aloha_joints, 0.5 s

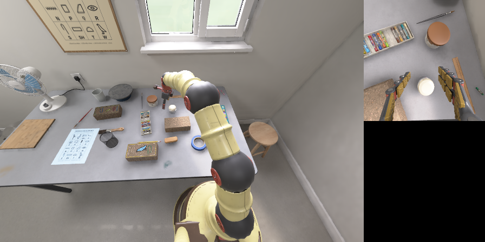R joints -20 31 24 64 7 44 118, 767 289 114, 25 18 -95, 95 -23 21, 81. Torso joints 69. Base. Head -3 53. Camera 53 191 812, 60 -3 -80, -5 -100 0
[-0.343, 0.535, 0.424, 1.119, 0.123, 0.760, 2.054, 0.62, 0.069, 0.000, 0.000, 0.000, -0.050, 0.921]

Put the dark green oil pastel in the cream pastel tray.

[-0.150, 0.687, 0.417, 0.958, 0.426, 0.585, 1.964, 0.62, 0.069, 0.000, 0.000, 0.000, -0.050, 0.921]
